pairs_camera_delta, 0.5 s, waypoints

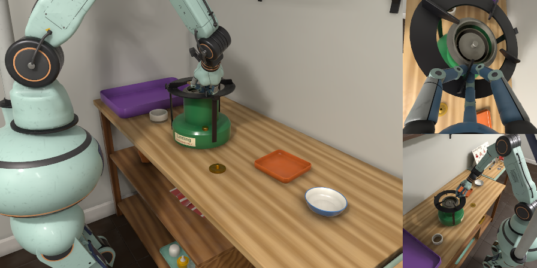R 16 -156 1151, -7 39 92, 99 -8 12, 0, tips 0 -13 146, 8 2 147, -2 2 144. Base. Camera 593, -1 -90 -44

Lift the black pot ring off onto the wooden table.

position x=+0 y=-11 z=-4 rotation rx=+4.1 ry=+1.6 rz=-3.2 grip=+34 thumb thumb_x=+0 thumb_y=+26 thumb_z=-17 index index_x=-35 index_y=-17 index_z=-33 middle middle_x=+28 middle_y=-17 middle_z=-28 | base forward=+0 left=+0 turn_left=+0.0
